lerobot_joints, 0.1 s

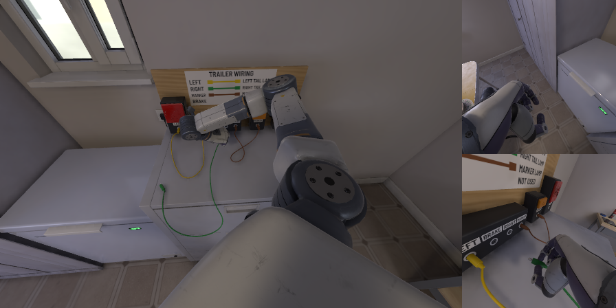R joints 93 61 -115 101 -120 107 -6, 485 -486 50, 23 -30 -93, -59 -80 11, 2, tips 18 34 106, 18 58 107, 7 45 64, -10 43 57, -22 41 52. L joints 29 84 -21 128 67 -75 86, 473 348 174, 11 -38 -92, -81 -57 14, 10, tips 17 -29 107, 17 -65 108, 7 -44 74, -10 -40 66, -21 -39 60. Torso joints 872. Base. Head -53 46. Camera 99 -64 545, 42 -56 -72, -80 -60 0
{"right_j1.pos": 93.0, "right_j2.pos": 61.1, "right_j3.pos": -114.6, "right_j4.pos": 101.3, "right_j5.pos": -120.5, "right_j6.pos": 107.5, "right_j7.pos": -6.2, "right_grip.pos": 2, "right_thumb_x.pos": 17.7, "right_thumb_y.pos": 34.2, "right_thumb_z.pos": 105.9, "right_index_x.pos": 18.5, "right_index_y.pos": 57.5, "right_index_z.pos": 107.3, "right_middle_x.pos": 6.7, "right_middle_y.pos": 44.8, "right_middle_z.pos": 63.9, "right_ring_x.pos": -9.8, "right_ring_y.pos": 43.0, "right_ring_z.pos": 57.1, "right_little_x.pos": -22.0, "right_little_y.pos": 41.5, "right_little_z.pos": 51.9, "left_j1.pos": 29.2, "left_j2.pos": 84.4, "left_j3.pos": -20.7, "left_j4.pos": 127.9, "left_j5.pos": 66.8, "left_j6.pos": -74.6, "left_j7.pos": 85.8, "left_grip.pos": 11, "left_thumb_x.pos": 17.4, "left_thumb_y.pos": -29.2, "left_thumb_z.pos": 106.5, "left_index_x.pos": 17.4, "left_index_y.pos": -65.0, "left_index_z.pos": 107.9, "left_middle_x.pos": 6.6, "left_middle_y.pos": -43.7, "left_middle_z.pos": 73.6, "left_ring_x.pos": -9.8, "left_ring_y.pos": -40.1, "left_ring_z.pos": 66.0, "left_little_x.pos": -21.1, "left_little_y.pos": -38.8, "left_little_z.pos": 59.8, "t1.pos": 872.5, "forward.pos": 0.0, "left.pos": 0.0, "turn_left.pos": 0.0, "pan.pos": -52.9, "tilt.pos": 45.8}

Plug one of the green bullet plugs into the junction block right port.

{"right_j1.pos": 91.5, "right_j2.pos": 60.7, "right_j3.pos": -113.9, "right_j4.pos": 92.2, "right_j5.pos": -118.0, "right_j6.pos": 108.0, "right_j7.pos": -6.0, "right_grip.pos": 0, "right_thumb_x.pos": 18.0, "right_thumb_y.pos": 36.4, "right_thumb_z.pos": 104.7, "right_index_x.pos": 19.0, "right_index_y.pos": 54.1, "right_index_z.pos": 105.4, "right_middle_x.pos": 6.7, "right_middle_y.pos": 44.8, "right_middle_z.pos": 64.1, "right_ring_x.pos": -10.7, "right_ring_y.pos": 43.0, "right_ring_z.pos": 56.4, "right_little_x.pos": -21.8, "right_little_y.pos": 41.5, "right_little_z.pos": 52.1, "left_j1.pos": 29.2, "left_j2.pos": 84.4, "left_j3.pos": -20.8, "left_j4.pos": 127.8, "left_j5.pos": 66.7, "left_j6.pos": -74.6, "left_j7.pos": 85.7, "left_grip.pos": 11, "left_thumb_x.pos": 16.7, "left_thumb_y.pos": -28.8, "left_thumb_z.pos": 106.7, "left_index_x.pos": 17.6, "left_index_y.pos": -65.1, "left_index_z.pos": 107.8, "left_middle_x.pos": 6.6, "left_middle_y.pos": -43.7, "left_middle_z.pos": 73.8, "left_ring_x.pos": -9.8, "left_ring_y.pos": -40.1, "left_ring_z.pos": 65.9, "left_little_x.pos": -20.8, "left_little_y.pos": -38.7, "left_little_z.pos": 59.8, "t1.pos": 872.5, "forward.pos": 0.0, "left.pos": 0.0, "turn_left.pos": 0.0, "pan.pos": -52.9, "tilt.pos": 45.7}
